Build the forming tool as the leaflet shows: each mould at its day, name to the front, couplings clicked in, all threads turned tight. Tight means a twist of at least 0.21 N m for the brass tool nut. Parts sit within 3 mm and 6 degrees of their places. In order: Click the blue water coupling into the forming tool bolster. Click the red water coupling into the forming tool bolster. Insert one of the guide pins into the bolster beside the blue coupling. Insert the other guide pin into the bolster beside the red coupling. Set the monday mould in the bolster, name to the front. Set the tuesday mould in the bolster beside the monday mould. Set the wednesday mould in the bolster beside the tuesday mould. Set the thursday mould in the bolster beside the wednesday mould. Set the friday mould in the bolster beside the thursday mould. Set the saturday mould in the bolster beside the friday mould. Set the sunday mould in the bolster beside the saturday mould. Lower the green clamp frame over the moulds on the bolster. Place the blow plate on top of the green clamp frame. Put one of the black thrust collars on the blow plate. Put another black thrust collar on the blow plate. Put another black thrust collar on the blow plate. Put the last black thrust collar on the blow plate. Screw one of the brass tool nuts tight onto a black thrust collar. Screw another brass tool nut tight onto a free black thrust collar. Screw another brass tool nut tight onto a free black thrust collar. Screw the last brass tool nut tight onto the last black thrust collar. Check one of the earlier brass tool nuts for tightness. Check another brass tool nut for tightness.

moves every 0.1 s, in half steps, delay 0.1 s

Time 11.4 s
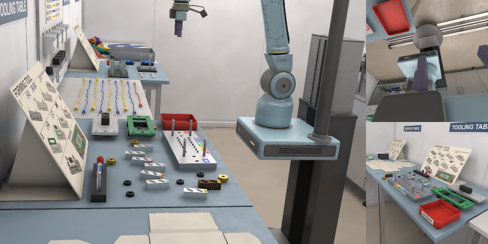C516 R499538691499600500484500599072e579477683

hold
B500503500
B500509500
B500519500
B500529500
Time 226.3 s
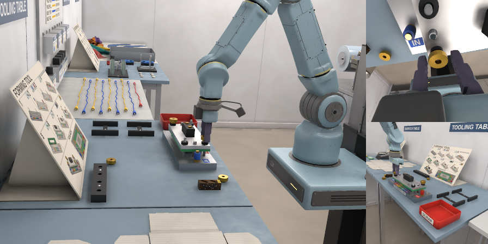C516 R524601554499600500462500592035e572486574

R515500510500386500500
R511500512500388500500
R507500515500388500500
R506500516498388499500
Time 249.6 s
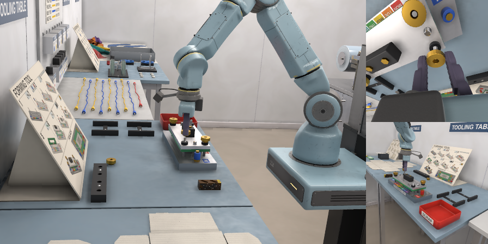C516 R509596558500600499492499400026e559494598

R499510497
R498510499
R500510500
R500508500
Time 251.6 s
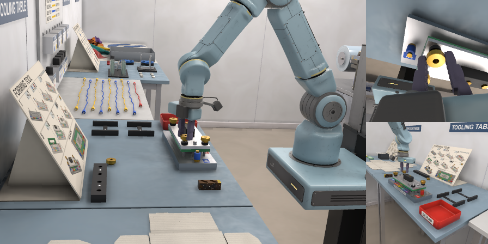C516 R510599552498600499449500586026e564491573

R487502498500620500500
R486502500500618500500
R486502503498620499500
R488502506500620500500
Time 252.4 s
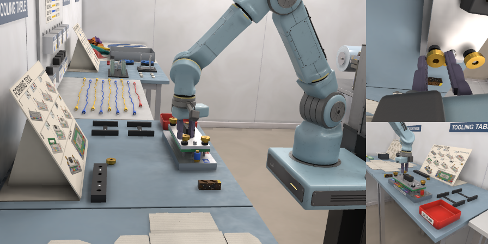C516 R505599553499600500591501541026e565494559

R501502513500616500500
R504502512500618500500
R506502512500620500500
R509502511500616500500
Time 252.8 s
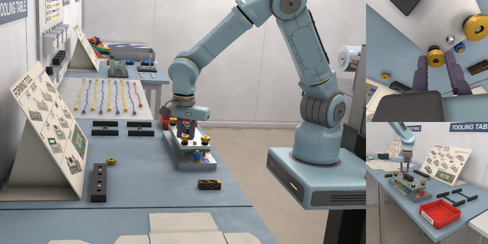C516 R505600556500600500584500445026e567496548

R512502508500616500500
R514502505500618500500
R513502502500618500500
R514502500500618500500
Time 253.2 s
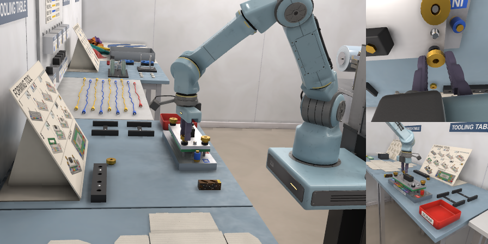C516 R507600558500600500523500403026e569499541

R514502497500614500500
R509502497500572500500
R504502498500526500500
hold
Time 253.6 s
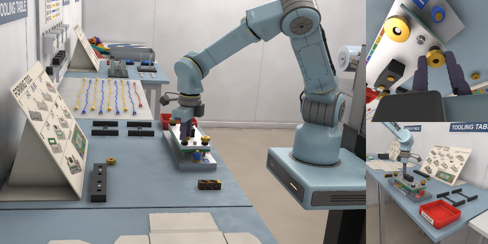C516 R509600558500600499458499409026e572505530

hold
R501502498500500500510
R501502498500500500509
hold
hold
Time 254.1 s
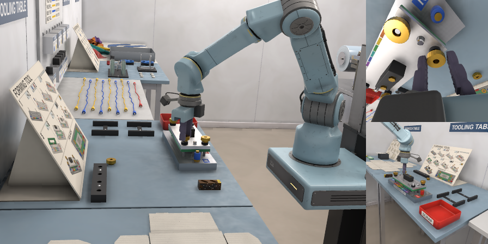C516 R510600558500600499457499410035e572505530

R497500501500478500500
R490500508500434500500
R484500509499400502500
R484500506499386502500
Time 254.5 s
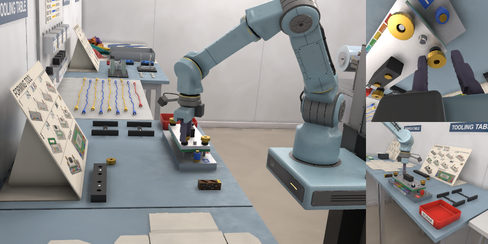C516 R509600558500600500477500403035e571503533

R484498499500384500500
R483498493500386500500
R487500491500386500500
R491500489500388500500
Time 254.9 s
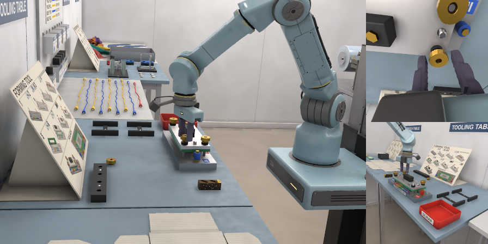C516 R505600558500600500567500426035e567497547

R493500485500388500500
R494500484500388500500
R499500484500390500500
R501500484500390500500
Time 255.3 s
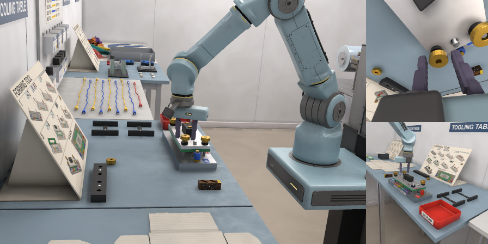C516 R504600555499600500600501491035e565496553

R506498485500388500500
R510500485498388499500
R512500489498388499500
R513500492500388500500
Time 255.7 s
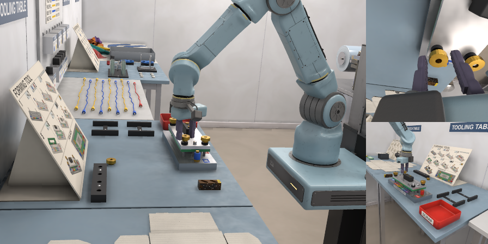C516 R505600552500600499573501568035e564494560

R515500493500388500500
R517500497500386500500
R518500503500388500500
R517500504499390502500
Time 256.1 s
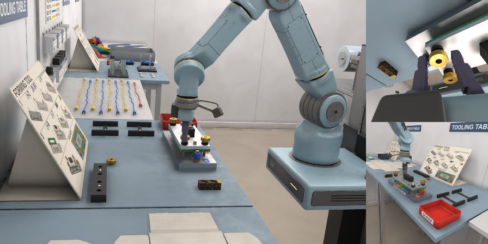C516 R508600550500600500486500599035e564491569

R514500507500388500500
R512500511500388500500
R510500514500388500500
R507500515500390500500
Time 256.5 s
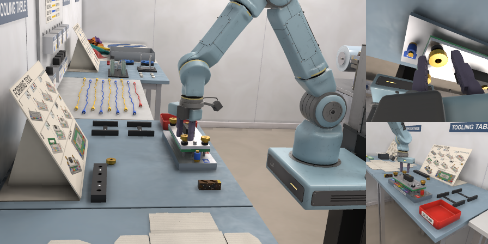C516 R511600552500600500423500564035e563491575

R504500515500388500500
R500500517500386500500
R497500518499388502500
R494500515498390499500
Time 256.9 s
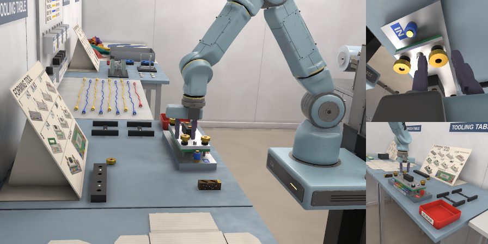C516 R512600556499600500403499474035e562491586

R491500513500390500500
R486502510500388500500
R485500507500388500500
R483500503500390500500
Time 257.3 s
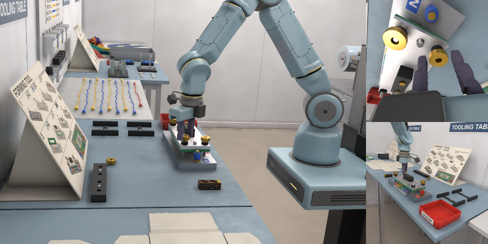C516 R510600558499600500455500411035e558494595

R488500499500410500500
R494500498500452500500
hold
hold
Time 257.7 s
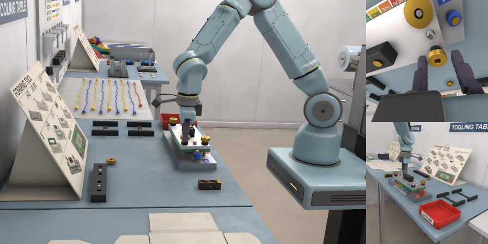C516 R508600558499600500506500400035e556496598

hold
R500502500500500500465
hold
R500500500
hold
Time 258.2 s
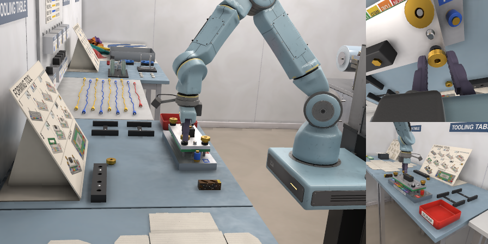C516 R508600558499600500506500400027e556496598

hold
hold
R503500502500522500500
R507500500498566499500
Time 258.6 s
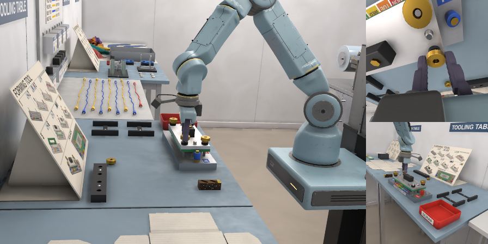C516 R508600558499600500500500400026e556496598

R512500496499600497500
R512500494500612500500
R510500492500614500500
R510500490501612498500
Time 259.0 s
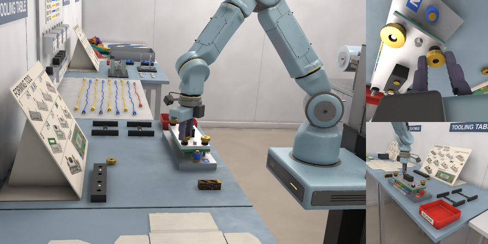C516 R510600557499600499436499423026e558493592

R506500487501612498500
R505500486500612500500
R502500487500614500500
R497500486501612498500
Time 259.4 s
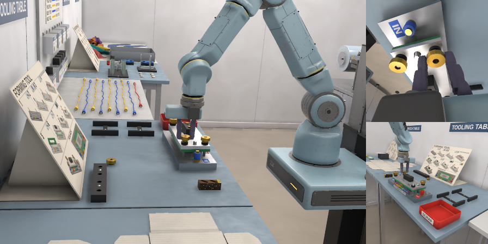C516 R511600554499600499400499507026e562491582

R495500487501612498500
R494500488498612499500
R491500489500612500500
R490500490500612500500
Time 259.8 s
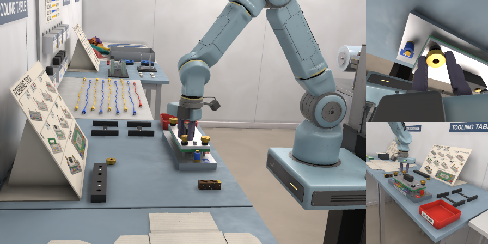C516 R510600552499600500440500580026e563491574

R487500494498612499500
R486500495500612500500
R487500498500610500500
R486500503500612500500
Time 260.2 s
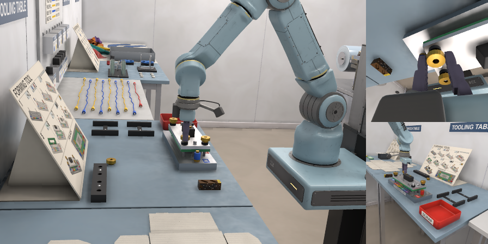C516 R507600551499600500519500598026e564492566

R488502504500614500500
R488502506500612500500
R492502509500612500500
R493502510500612500500
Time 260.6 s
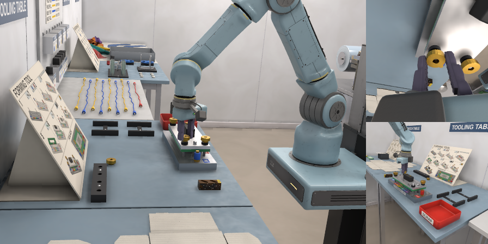C516 R505600553499600500586501551026e565494559

R496502512500612500500
R499502512500612500500
R501502513498614499500
R505502511500612500500
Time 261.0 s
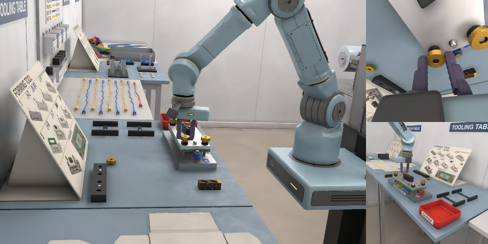C516 R505600555499600499595500469026e566496551

R508502510501612498500
R509502508501612498500
R511502505500614500500
R512502504500612500500
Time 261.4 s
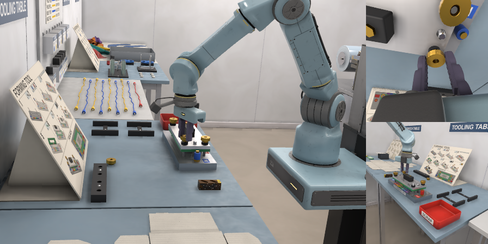C516 R507600557499600500540500408026e569499542

R513502502500614500500
R514502497500614500500
R512500496500592500500
R507500497500548500500
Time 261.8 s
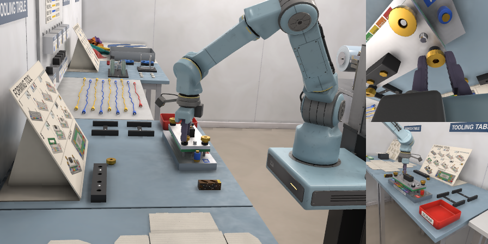C516 R509600558499600500463499407026e572505531

hold
hold
R501500498498498499510
R501500498498498499509
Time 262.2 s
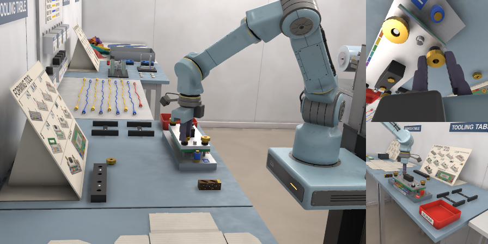C516 R509600558499600499457499410026e572505530

hold
hold
R498500499500494500500
R495502504500456500500
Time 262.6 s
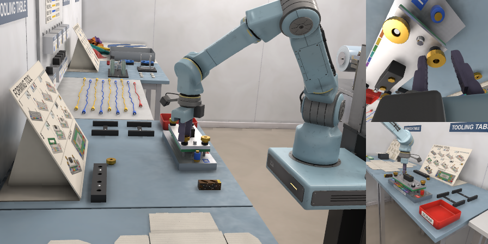C516 R509600558500600499458499409035e572505530

R489502509500412500500
R484502509500388500500
R484500501500386500500
R485498494500386500500
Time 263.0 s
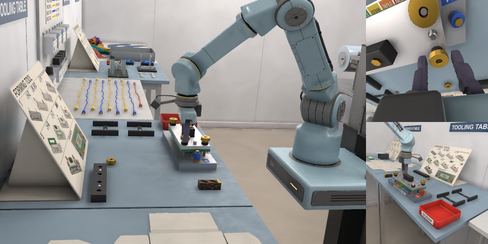C516 R507600559500600500530500405035e569500541

R484498491498386499500
R488500489498388499500
R490500486499388502500
R496500485499388502500
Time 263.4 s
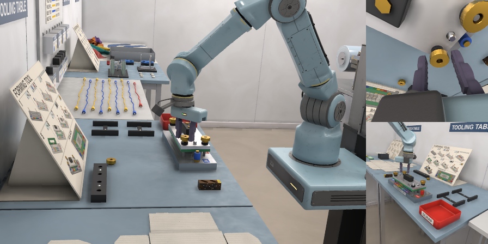C516 R504600556500600499591500459035e566497550

R497500483500388500500
R500500483500388500500
R503500485500388500500
R509500487500386500500
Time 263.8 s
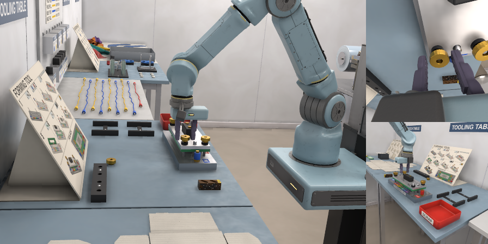C516 R504600553499600499595501532035e564495556

R511500488500386500500
R512498489500388500500
R515500493500390500500
R515502496500390500500
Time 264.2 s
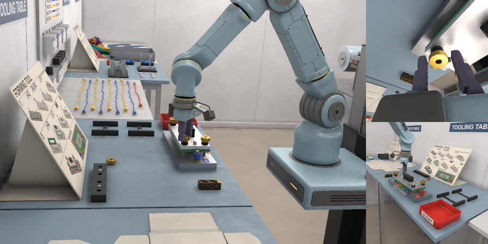C516 R507600551500600500528500596035e564493565

R517500500500388500500
R517498504500388500500
R515500506500388500500
R513502509498388499500
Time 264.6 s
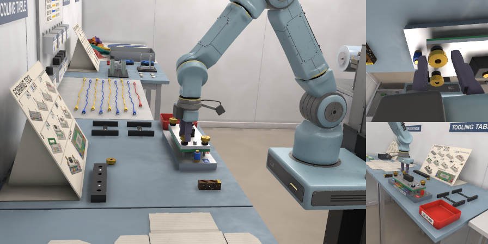C516 R510600551500600500448500585035e563491572

R512500511498386499500
R510500514499388502500
R506500516499390502500
R500500517500388500500
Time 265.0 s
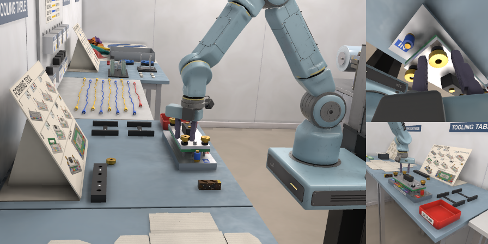C516 R512600553499600499404500527035e563491579

R499500516500386500500
R497500515500388500500
R493500514500388500500
R486500513500388500500
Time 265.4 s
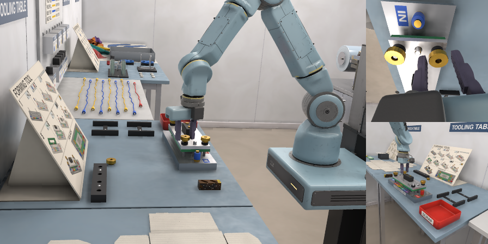C516 R511600557500600500422500438035e560492589

R486500510497386501500
R485500504498388499500
R484500501500394500500
R489500498500430500500
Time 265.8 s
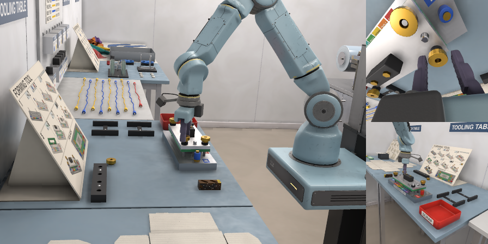C516 R508600558500600500494500400035e556496598

R497500501500474500500
hold
R500500500500500500500
hold
R500500500500500500465
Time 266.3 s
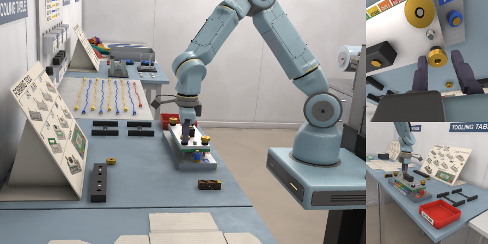C516 R508600558500600500506500400035e555496599

hold
R500500500
hold
hold
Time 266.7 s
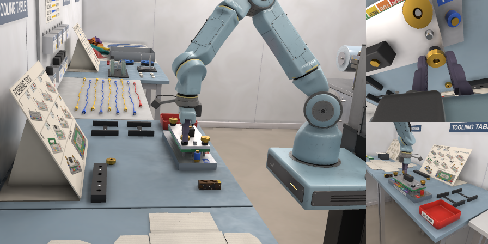C516 R508600558500600500506500400027e555497599

hold
R501500503500506500500
R504500501500542500500
R509500497500582500500
